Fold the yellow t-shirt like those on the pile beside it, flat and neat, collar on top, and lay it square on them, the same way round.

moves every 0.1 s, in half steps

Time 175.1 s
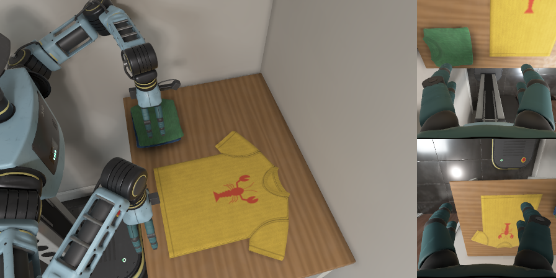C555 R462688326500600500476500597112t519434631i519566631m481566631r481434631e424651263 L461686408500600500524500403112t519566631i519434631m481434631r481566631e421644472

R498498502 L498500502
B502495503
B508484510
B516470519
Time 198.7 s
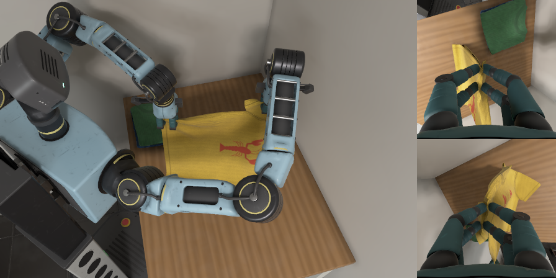C555 R547672406501596528496528404000t518494631i519510631m481500629r481484629e527648322 L473689409501596528504472596000t519498629i519483629m481480629r481496628e410628438

R508452486510510497500 L505454510510510497500
R508450484510512497500 L507450511511512498500
R507446481511512498500 L508448512511512498500
R507444481511514498500e492490486 L510446514511514498500
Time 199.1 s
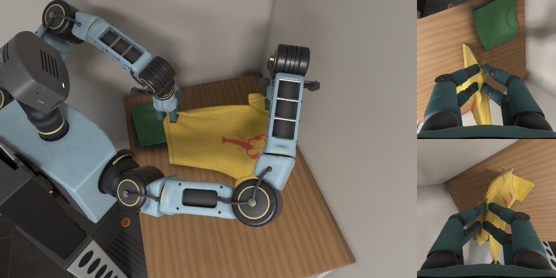C555 R548663404505594534490534407000t518494631i519510631m481500629r481484629e527648320 L474681411504594534510466594000t519498629i519483629m481480629r481496628e409625436

R506442479511514498500 L512446513512514496500
R507442477512514496500 L511444515514514497500
R506442474514516497500 L514444514514516497500
R506444472514516497500 L516444515516516498500
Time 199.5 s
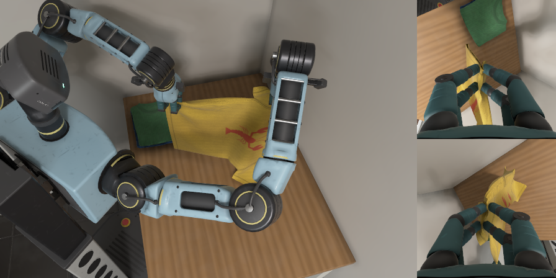C555 R550655401508592539484540410000t518494631i519510631m481500629r481484629e525646318 L477673414508592539516461590000t519499629i519483629m481480629r481496628e408623434

R507446471514516497500 L518446513516516498500
R505448470516516498500 L520450514517518496500
R505452470516518498500 L520454514517518496500
R504456467516518498500 L520458514517518496500
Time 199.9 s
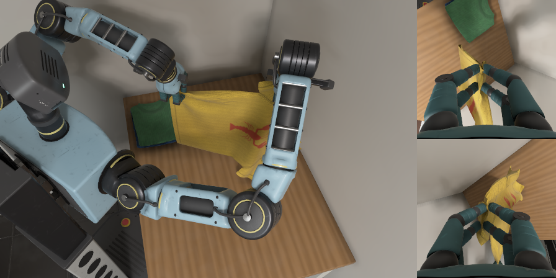C555 R552646396514587546476549416000t517494631i519510631m481500629r481484629e525647315 L481664416514588546525452584000t519499629i519483629m481480629r481496628e407621431

R505460465515520495500 L523462513517518496500
R503466465515522495500 L524466511515522495500
R503468465514524492500 L525470512514524492500
R501470464512526492500 L525472512512528492500t499470474
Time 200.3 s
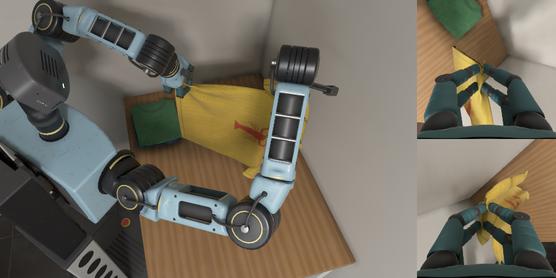C555 R553640390522583551467556424000t517494631i519510631m481500629r481484629e524649312 L485658419522583551533445577000t519499629i519483629m481480629r481496628e407619429

R497472463510528491500 L527472513512528492500
R495474462509528493500 L529474513512528492500
R494476459509528493500 L530476511512528492500
R494478459511526493500 L531478510512528492500
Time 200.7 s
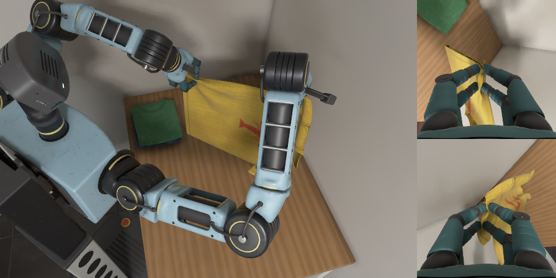C555 R553636384534579552459562433000t517494631i519510631m481500629r481484629e523651309 L491654421533579552541439567000t519499629i519483629m481480629r481496628e406619430

R492480459510526491500 L531480510510526491500
R490482460509526493500 L530482511510526491500
R489484462509524493500 L528486511510524491500
R489486462508524495500 L528488511509524493500
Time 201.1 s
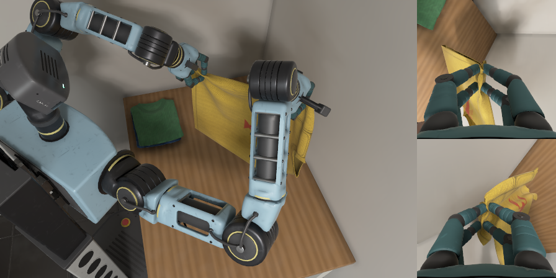C555 R553633378544574550453567443000t517495631i519510631m481500629r481484629e523654306 L497651422544574550547433558000t519499629i519483629m481480629r481496628e405619431

R488488463508522495500 L526490510509522493500
R490490464507520494500 L526490510509522493500
R489492466507518494500 L524492509508520495500
R489494468507518494500 L523494507507518494500
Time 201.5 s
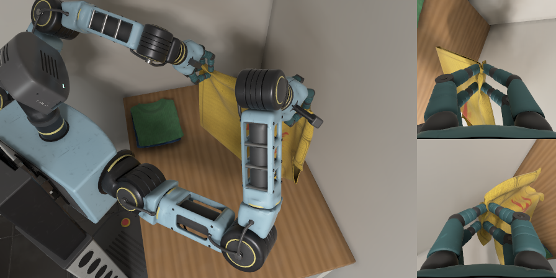C555 R552631372552570548449571452000t517495631i519510631m481500629r481484629e522656304 L502650424552571548551429548000t519499629i519483629m481480629r481496628e405620433

R490494470506516496500 L521496506507516494500
R490496475506514496500 L519496507506514496500
R491496477503512497500 L517498506504512495500
R493498485503508497500 L509498504503508497500
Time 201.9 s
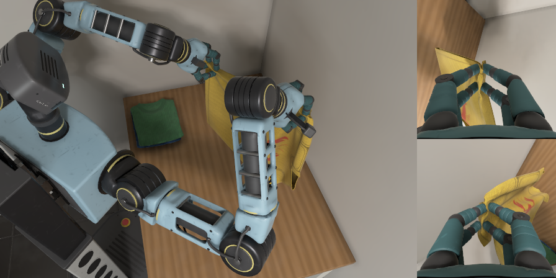C555 R551631368558567546447574458000t517495631i519510631m481500629r481484629e522659303 L506649425558568546553427542000t519499629i519483629m481480629r481496628e406621434

L504498501
hold
R494498498500502500500
hold
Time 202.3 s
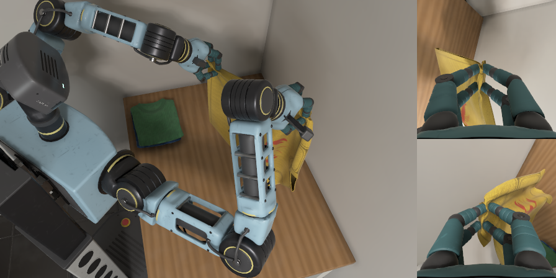C555 R551631366559567545447575460000t517495631i519509631m481500629r481484629e521659303 L507649425559567545554426540000t519499629i519483629m481480629r481496628e406622435

hold
hold
hold
hold
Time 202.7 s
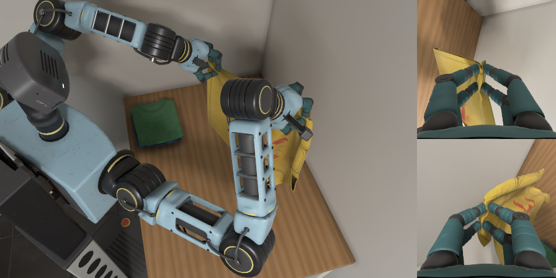C555 R551631366560567545446574460000t517495631i519509631m481500629r481484629e521659303 L507649425559567545554426540000t519499629i519483629m481480629r481496628e406622435

hold
hold
hold
hold
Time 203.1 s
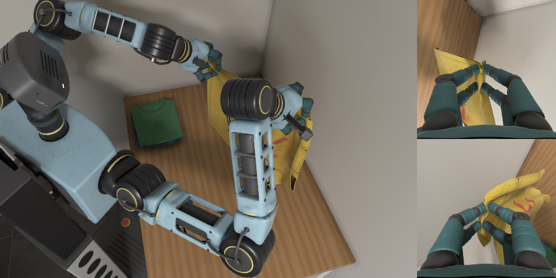C555 R551631366559567545446574460000t517495631i519509631m481500629r481484629e521659303 L507649425559567545554426540000t519499629i519483629m481480629r481496628e406622435

hold
hold
hold
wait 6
R497498501 L495498502 B500500499
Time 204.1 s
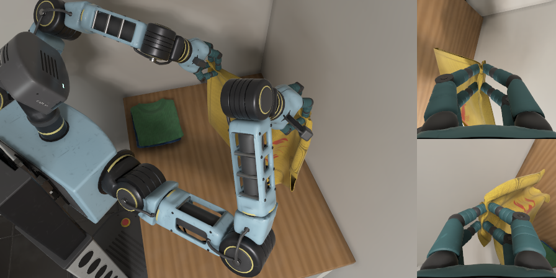C555 R551631366559567545446574460000t517495631i519509631m481500629r481484629e521659303 L507649425559567545554426540000t519499629i519483629m481480629r481496628e406622435

R498498506500498500500 L494498504 B500500498
R496498509 L493498506 B499500496
R497498514 L492500510500498500500 B499500495
R496498516501496498500 L491500512 B499500494
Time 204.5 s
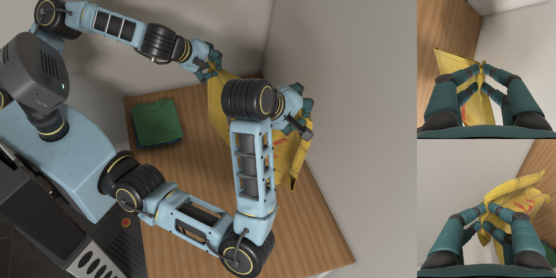C555 R551631366559567544446574460000t517495631i519509631m481500629r481484629e521658302 L507649425559567545554426540000t519499629i519483629m481480629r481496628e406621435

R497498520 L490500516500496500500 B498500493
R497498525500496500500 L489500519500496500500 B498500491
R496498528500496500500 L486498521500494500500 B498501490
R497498533500494500500 L486498523500494500500 B498501489
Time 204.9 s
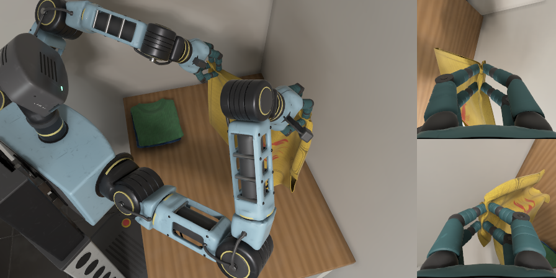C555 R551631366560567544446574460000t517495631i519509631m481500629r481484629e519657299 L507649425559567544554426540000t519499629i519483629m481480629r481496628e406621436

R498498537500494500500 L484498528500494500500 B497500488
R498496539502492501500 L484498530500494500500 B497500486
R499498542502492501500 L484498531502492501500 B497500485
R498498546503492499500 L482500532502492501500 B497500484
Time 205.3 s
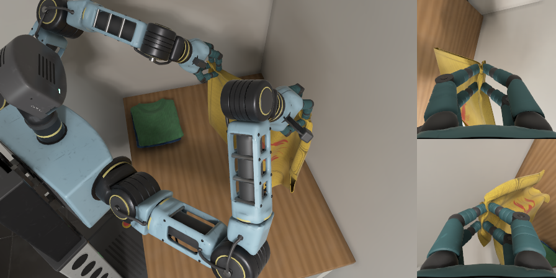C555 R551631365559567544446574460000t517495631i519509631m481500629r481484629e517655295 L507649425560567544554426540000t519499629i519483629m481480629r481496628e407621437

R497498551501492498500 L478500537500490500500 B497500484
R497498553501490498500 L478500540500490500500 B497501483
R497498557500490500500 L478498544500490500500 B496501481
R497498559500490500500 L476498543500490500500 B496501480
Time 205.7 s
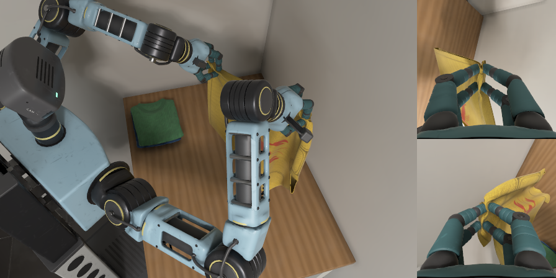C555 R551631365560567544446574460000t517495631i519509631m481500629r481484629e514651291 L507649425559567544554426540000t519499629i519483629m481480629r481496628e408621438

R498498559502488500500 L477498544500490500500 B496500480
R500498562502488498500 L477498546500488500500 B496500479
R500498567502488498500 L478498548502488500500 B495500478
R499498569500488498500 L474498550502488500500 B495501477
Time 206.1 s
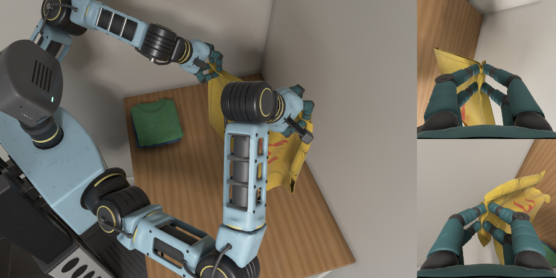C555 R551631365560567544446574460000t517495631i519509631m481500629r481484629e510648287 L507649424559567544554426540000t519499629i519483629m481480629r481496628e409621440

R496498570500488500500e505466529 L471498552500488500500 B495501477
R497496572500488500500e505466531 L471498554500488500500 B495501477
R500496575502488498500 L472500557500488500500 B495500476
R501498577502486498500 L475500555500486500500 B495500475
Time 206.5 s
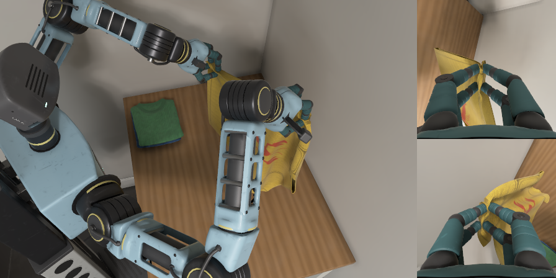C555 R550631365560567544446574460000t516495631i519510631m481500629r481484629e505642283 L507649424560567544554426540000t519498629i519483629m481480629r481496628e410621442

R500498576502486498500 L474500556500486500500 B495501475
R497498576500486500500 L473498556500486500500 B495501475
R495498578500486500500 L470498558500486500500 B495501475
R496496580500486500500 L469498559502486500500 B495500475
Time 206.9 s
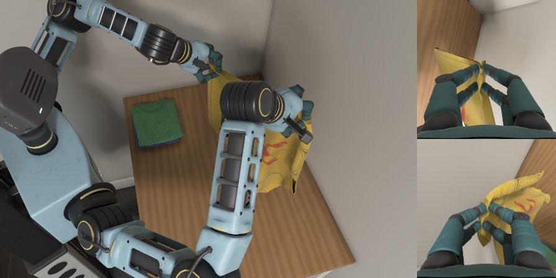C555 R550631365560567544446574460000t516495631i519510631m481500629r481484629e500638281 L507649424560567544554426540000t519498629i519483629m481480629r481496628e411622444

R500498578502486500500 L470498557502486500500 B495500475
R501498578502486498500 L471498558502486500500 B495501475
R501498578502486498500 L472498558500486500500 B495501474
R496498580502486498500 L472498559500486500500 B495501474
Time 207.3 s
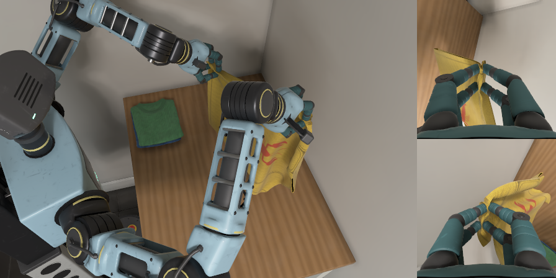C555 R551631365560567544446574460000t516495631i519510631m481500629r481484629e495635280 L507649424560567545554426539000t519498629i519483629m481480629r481496628e413622445

R496498578500488500500 L471500557500486500500e473498521 B495500475
R499500576500488500500 L472500556500486500500 B495500476
R500498574500488500500 L472498555500486500500 B495500476
R500498574502486498500 L473500555500488500500 B495501476
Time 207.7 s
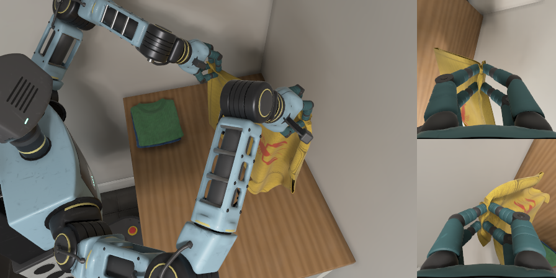C555 R551631365560567544446574460000t516495631i519510631m481500629r481484629e491632280 L507649424560567544554426540000t519499629i519483629m481480629r481496628e414622447

R499498573502488498500e508484549 L474498555500488500500 B495501477
R498498573502488498500 L473498554500488500500 B496501478
R497498569502488500500 L474498551500488500500 B496501478
R499498567500488500500 L476500549500488500500 B496500479
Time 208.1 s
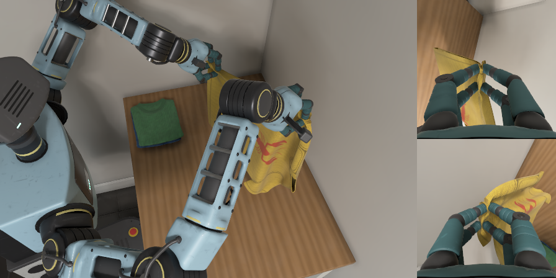C555 R550631365560567544446574460000t516495631i519510631m481500629r481484629e486630281 L507649425560567544554426540000t519499629i519483629m481480629r481496628e415623449

R498498564500488500500 L478500547500488502500 B496500479
R498498562500490498500 L478498543502488502500 B496500480
R499498560502490500500 L479498544502490500500 B496501481
R497498558502490500500 L477498542500490500500 B496501483
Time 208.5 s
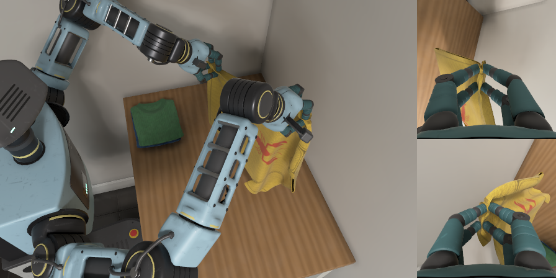C555 R551631365560567544446574460000t516495631i519510631m481500629r481484629e482628283 L507649424559567545554426540000t519499629i519483629m481480629r481496628e417623450

R497498554502490500500 L479498540500490500500 B496500483
R499500550499492498500 L481500538500492500500 B497500484
R500498544499492498500 L484500533500492500500 B497500485
R500498542502492499500 L484500532500492500500 B497500487
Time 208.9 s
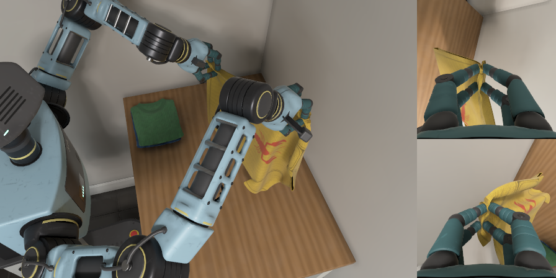C555 R550631366560567544446574460000t516495631i519510631m481500629r481484630e479628284 L506649425559567545554426540000t519499629i519483629m481480629r481496628e417624451

R498498540502492499500 L484500530 B497500488
R497498537 L483498526500494500500 B498501489
R498498532500496500500 L487498523502494499500 B498501489
R499498530500496500500 L488498521 B498500491
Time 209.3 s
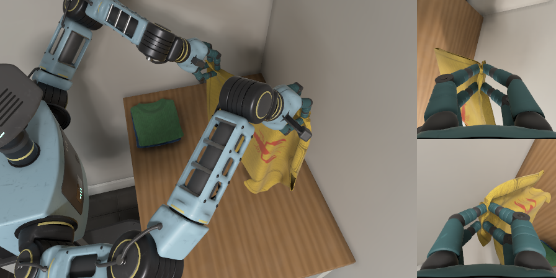C555 R550631366559567545446574460000t516495631i519510631m481500629r481484630e477628286 L506649425559567545554426540000t519499629i519483629m481480629r481496628e418625452

R500498523500496500500 L491498518500496500500 B499500492
R498498518501496497500 L492498513500496500500 B499500494
R499500515 L493500511 B499500495
R498500511500498500500 L493500509 B499500497
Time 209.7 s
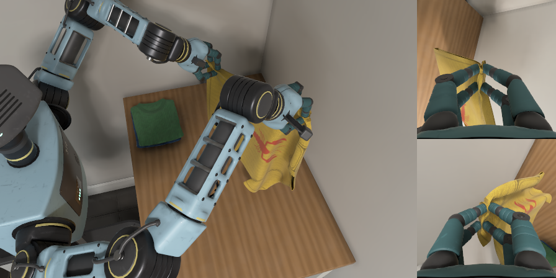C555 R551631367560567545447575460000t516495631i519510631m481500629r481484630e476628287 L506649426559567545553426540000t519499629i519483629m481480629r481496628e418626453

R496498508500498500500 L493498505 B500500498
L495498504
Le499494496
hold
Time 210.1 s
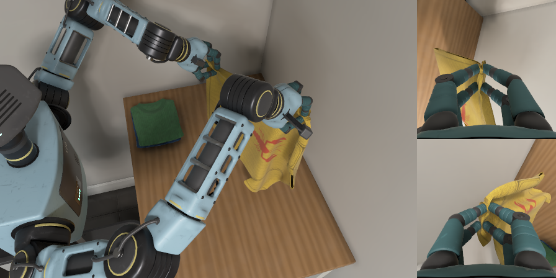C555 R551631367559567545447574460000t516495631i519510631m481500629r481484630e476628288 L506649426559567545553426540000t519499629i519483629m481480629r481496628e418626453

hold
hold
hold
hold
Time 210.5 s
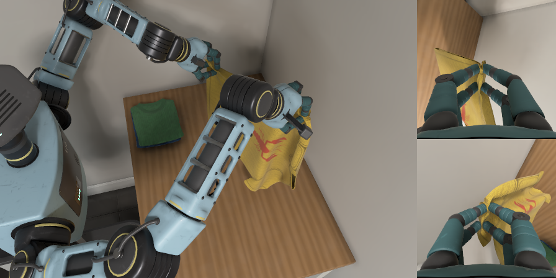C555 R550631367559567545447574460000t516495631i519510631m481500629r481484630e476628288 L506649426559567545553426540000t519499629i519483629m481480629r481496628e418625453

hold
hold
hold
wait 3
E501499
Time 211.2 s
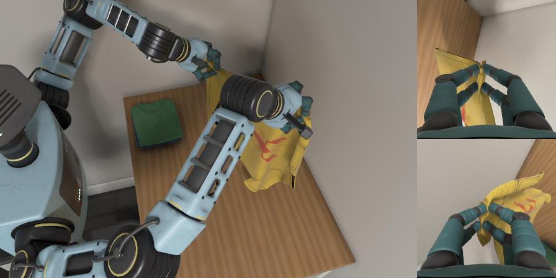C555 R551631367559567545447574460000t516495631i519510631m481500629r481484630e476628288 L506649426559567545553426540000t519499629i519483629m481480629r481496628e418625453

E514493
E541480
E575463
E603449
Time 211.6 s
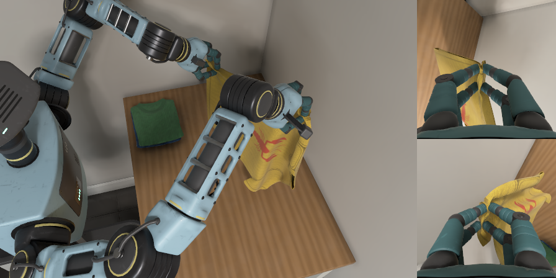C555 R550631367559567545447574460000t516495631i519510631m481500629r481484630e476628288 L506649426559567545553426540000t519499629i519483629m481480629r481496628e418625453

E615443
E608447
E583459
hold
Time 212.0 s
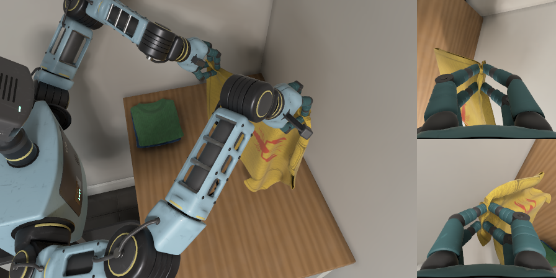C555 R551631367559567545447574460000t516495631i519510631m481500629r481484630e476628288 L506649426559567545553426540000t519499629i519483629m481480629r481496628e418625453

hold
hold
hold
hold
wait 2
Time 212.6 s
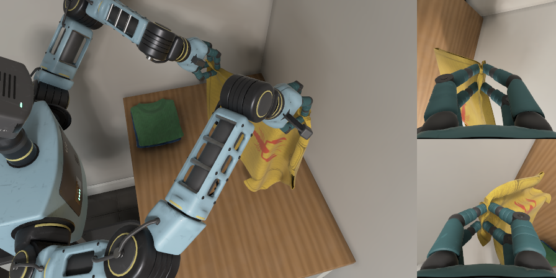C555 R551631367559567545447574460000t516495631i519510631m481500629r481484630e476628288 L506649426559567545553426540000t519499629i519483629m481480629r481496628e418625453

R497500491503502499500 L504496495503504499500
R497500482503506499500 L509494492504506499500
R498502474504510499500 L514492488504508499500
R498502468506512500500 L518492485505510497500
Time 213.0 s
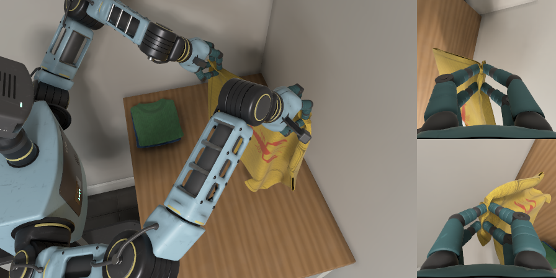C555 R551631365561566544446575463000t516495631i519510631m481500629r481484630e475628286 L508648425561566544554425538000t519499629i519483629m481480629r481496628e418625452

R500502462507512498500 L521490482507512498500
R499502460507514498500 L525488481508514496500
R497502457507514498500 L528488478509516497500
R497504453509516499500 L530486478509518497500
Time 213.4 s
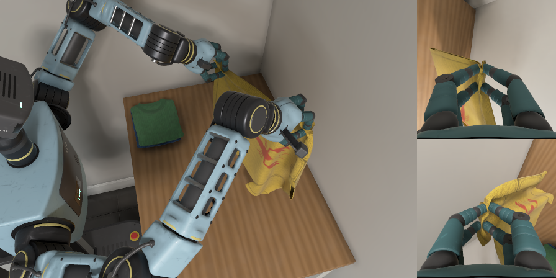C555 R551632359564564542444577469000t516495631i519510631m481499629r481484630e475629279 L512647422564564542556423531000t519499629i519483629m481480629r481496628e421624450

R497504451509518497500 L533486475509518497500
R498506449509518497500 L536484474509518497500
R496506448509520497500 L538484473509520497500
R495506446509520497500 L541484471511522497500
